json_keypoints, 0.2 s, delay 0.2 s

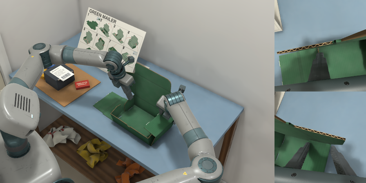R 719 21 91, 32 39 -86, 29 -91 -31, 66. L 672 245 83, 29 -8 -95, 12 -99 12, 0. Base. Camera -82 -721 1237, 47 57 -67, 77 -64 0
{"right": {"points": [681.1, -26.3, 194.8, 706.9, 60.2, 104.7, 732.0, -18.0, 78.2]}, "left": {"points": [637.2, 254.9, 197.2, 673.5, 235.6, 84.0, 671.0, 255.3, 81.6]}, "base": [0.0, 0.0, 0.000]}

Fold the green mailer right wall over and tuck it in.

{"right": {"points": [649.1, 0.6, 152.7, 704.5, 71.5, 64.4, 726.0, -1.2, 52.9]}, "left": {"points": [637.8, 256.5, 188.5, 673.8, 237.9, 75.2, 671.3, 257.6, 72.9]}, "base": [0.0, 0.3, 0.001]}
